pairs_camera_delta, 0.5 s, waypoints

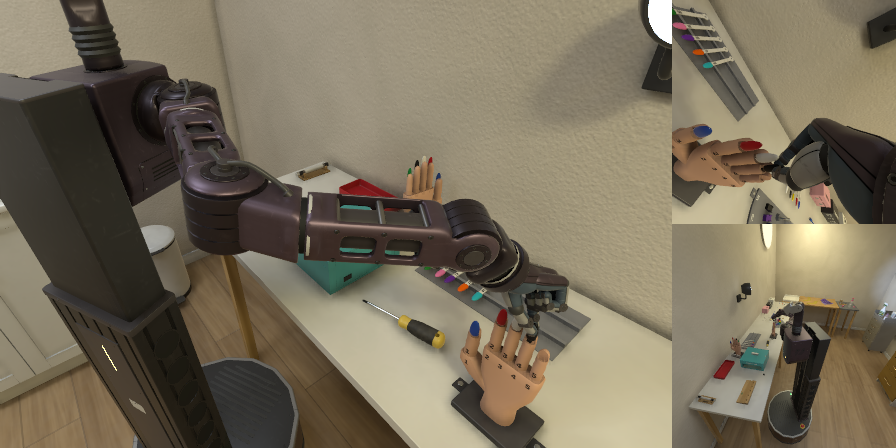R 266 136 516, 30 92 25, 82 -38 43, 0, tips 12 33 104, 14 42 105, 6 38 53, -8 36 47, -18 35 43. Base. Camera 644, -4 -83 -56

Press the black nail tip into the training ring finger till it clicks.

position x=+0 y=+8 z=+3 rotation rx=-0.1 ry=-0.1 rz=+0.5 grip=+1 thumb thumb_x=+5 thumb_y=+17 thumb_z=-7 index index_x=+3 index_y=-16 index_z=-7 middle middle_x=+0 middle_y=+0 middle_z=+0 ring ring_x=+0 ring_y=+0 ring_z=+0 little little_x=+0 little_y=+0 little_z=+0
